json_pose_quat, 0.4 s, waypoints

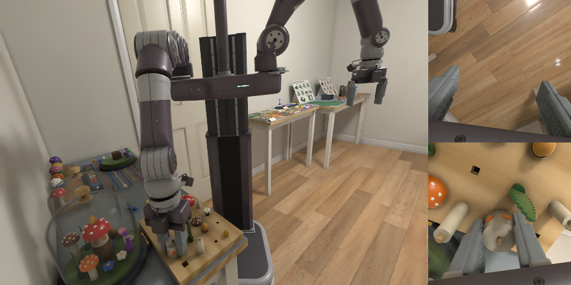R 529 -132 818, 0 -1 -100, 20 98 -1, 35. L 68 547 1057, 0 0 -100, 0 100 0, 94. Base. Camera 879 25 1199, -94 -10 -32, -8 99 -8
{"right": {"position": [0.529, -0.132, 0.818], "rotation": [0.001, -0.098, -0.995, 0.003], "gripper": 0.035}, "left": {"position": [0.068, 0.547, 1.057], "rotation": [0.001, 0.000, -1.000, 0.001], "gripper": 0.094}, "base": [0.000, 0.000, 0.000]}

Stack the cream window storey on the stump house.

{"right": {"position": [0.529, -0.132, 0.848], "rotation": [0.000, -0.098, -0.995, 0.003], "gripper": 0.029}, "left": {"rotation": [0.000, 0.000, -1.000, 0.000]}}
